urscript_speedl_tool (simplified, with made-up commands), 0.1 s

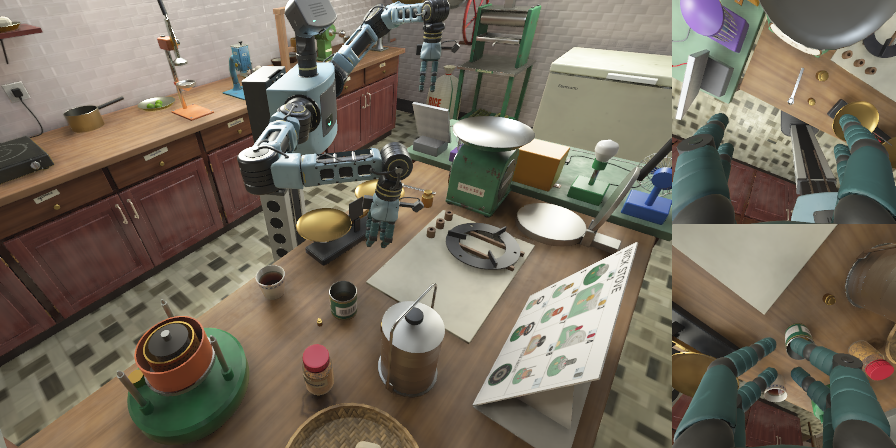R 73 595 701, -18 98 -2, -1 -2 -100, 14, tips 19 -15 131, 19 15 131, -19 15 131, -19 -15 131. L 308 396 1318, 0 100 0, -24 0 -97, 112, tips 19 66 131, 19 -66 131, -19 -66 131, -19 66 131. Base. Camera 815, -3 61 79, 100 5 0

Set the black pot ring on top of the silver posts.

right: speedl(in_tool([0.216, -0.192, 0.036, 0.09, 0.11, 0.44]), a=5)
right: rq_move(223)
right: set_thumb([0.000, 0.000, 0.000])
right: set_index([0.000, 0.000, 0.000])
right: set_middle([0.000, 0.000, 0.000])
right: set_ring([0.000, 0.000, 0.000])
left: speedl(in_tool([0.000, 0.000, 0.000, 0.00, 0.00, 0.00]), a=5)
left: rq_move(0)
left: set_thumb([0.000, 0.000, 0.000])
left: set_index([0.000, 0.000, 0.000])
left: set_middle([0.000, 0.000, 0.000])
left: set_ring([0.000, 0.000, 0.000])
set_base([0.000, 0.000, 0.00])
